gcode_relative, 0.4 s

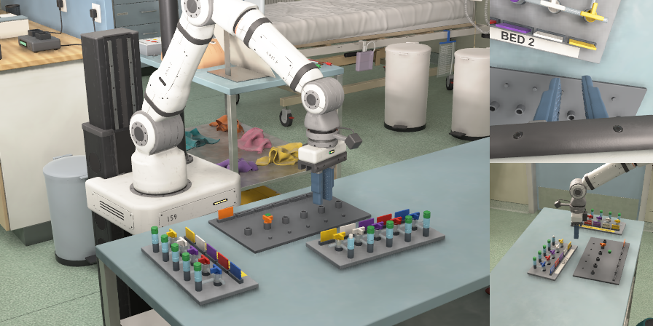R 604 69 967, 1 -1 -100, 13 -99 1, 24. Base. Camera 1713 -1031 1604, -74 59 -34, 63 77 -3

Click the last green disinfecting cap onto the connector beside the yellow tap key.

G91 G1 X-108.6 Y-15.4 Z-11.5 A0.2 B0.1 C-0.5 S24.0
